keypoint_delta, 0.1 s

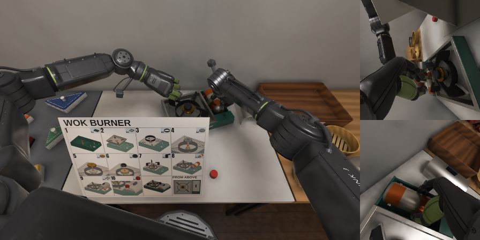R 173 559 527, -29 94 21, 93 22 30, 49, tips 14 14 124, 24 78 125, 6 78 125, -10 43 56, -22 42 51. L -22 445 472, 51 71 49, -70 2 71, 16, tips 15 -31 124, 23 -63 125, 6 -62 125, -10 -41 66, -21 -39 60. Base. Head 15 53. Camera 612, 0 80 60, 100 0 0

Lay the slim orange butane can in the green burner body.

R500504499513504505486497496t502530493i499484497m500485496r500500500l501499501 L500500500503500497497500503t500500500i500499500m500500500r500500500l501500500 B500500500
